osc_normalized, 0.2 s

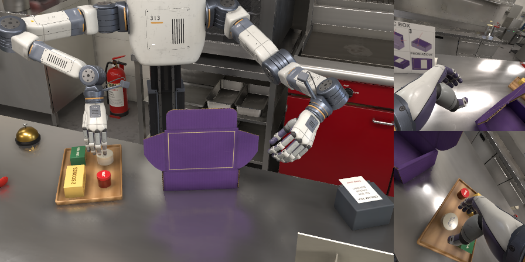R 447 -254 86, -17 0 -99, 99 0 -17, 77, tips 15 1 125, 21 93 126, 4 93 125, -12 94 122, -28 95 107. L 736 238 213, -21 -69 -69, -96 28 0, 40, tips 15 -19 124, 21 -74 125, 3 -74 125, -12 -75 122, -27 -77 110. Camera 1788 -132 921, -85 12 -52, 14 99 1

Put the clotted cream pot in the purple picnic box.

[0.000, 0.000, 0.000, 0.000, 0.000, 0.000, -0.61, 0.000, 0.000, 0.000, 0.000, 0.000, 0.000, 0.000, 0.000, 0.000, 0.000, 0.000, 0.000, 0.000, 0.000, 0.000, 0.003, 0.004, 0.002, 0.000, 0.000, 0.000, 0.16, 0.000, 0.000, 0.000, 0.000, 0.000, 0.000, 0.000, 0.000, 0.000, 0.000, 0.000, 0.000, 0.000, 0.000, 0.000]
